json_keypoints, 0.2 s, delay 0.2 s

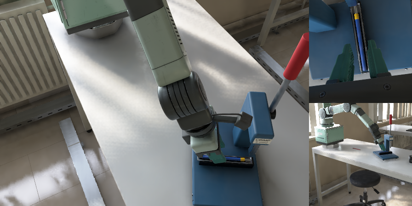R 680 66 75, 22 37 -90, 86 -50 0, 26. Camera 896 -205 686, -54 27 -80, 45 89 -1
{"arm": {"points": [653.2, 21.3, 183.7, 659.6, 77.6, 75.4, 699.6, 54.2, 75.5]}}

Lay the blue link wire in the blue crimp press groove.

{"arm": {"points": [629.9, -19.7, 242.4, 636.1, 36.6, 134.1, 676.2, 13.2, 134.2]}}
